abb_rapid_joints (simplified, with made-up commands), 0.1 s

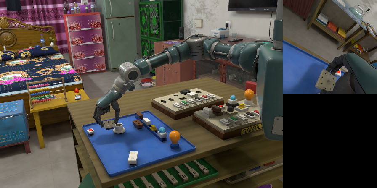R joints 94 43 -105 86 85 -41 13, 651 -123 73, 1 0 -100, 84 55 1, 42, tips 15 18 124, 24 74 126, 6 74 125, -10 40 60, -21 40 54. Torso joints 594. Base. Camera 189 749 528, 32 -89 -33, -95 -32 -6
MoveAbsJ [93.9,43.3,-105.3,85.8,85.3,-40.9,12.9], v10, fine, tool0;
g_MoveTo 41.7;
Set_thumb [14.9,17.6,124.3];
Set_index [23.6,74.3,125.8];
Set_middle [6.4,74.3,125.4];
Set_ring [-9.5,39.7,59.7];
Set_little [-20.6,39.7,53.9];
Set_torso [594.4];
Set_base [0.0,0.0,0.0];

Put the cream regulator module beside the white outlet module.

MoveAbsJ [97.4,51.4,-107.3,94.6,77.9,-43.3,25.4], v400, fine, tool0;
g_MoveTo 27.3;
Set_thumb [16.1,35.6,121.1];
Set_index [22.7,64.9,124.3];
Set_middle [6.1,65.8,123.3];
Set_ring [-9.6,39.7,58.1];
Set_little [-20.5,39.5,52.9];
Set_base [-0.1,-0.1,0.0];
